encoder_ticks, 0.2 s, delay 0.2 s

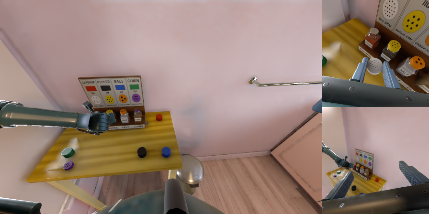R joints 29 39 48 142 -73 91 -7, 300 -256 1368, 67 74 -7, 72 -63 28, 110. L joints 102 58 -127 125 -147 86 120, 472 346 1041, 58 49 -65, 65 -76 0, 36. Torso joints 505. Base. Camera 115 8 1445, 78 8 -62, 10 -100 0
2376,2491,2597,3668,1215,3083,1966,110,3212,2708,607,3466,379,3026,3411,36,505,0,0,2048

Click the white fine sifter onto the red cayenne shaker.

2378,2494,2596,3667,1215,3082,1969,110,3243,2763,617,3296,406,2865,3248,0,503,0,0,2048
